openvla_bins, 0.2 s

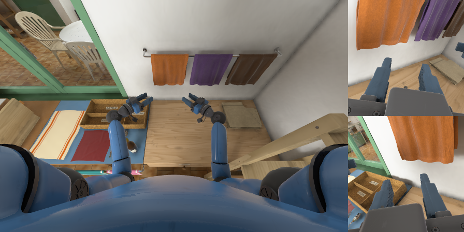R 82 -112 728, -66 -56 50, 75 -49 44, 45. L -159 -115 730, 68 -54 49, 73 51 -45, 46. Base. Head 0 58. Camera 1729, 0 -53 -85

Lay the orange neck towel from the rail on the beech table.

128 128 128 128 128 128 123 128 128 128 128 128 128 125 142 127 128 128 128
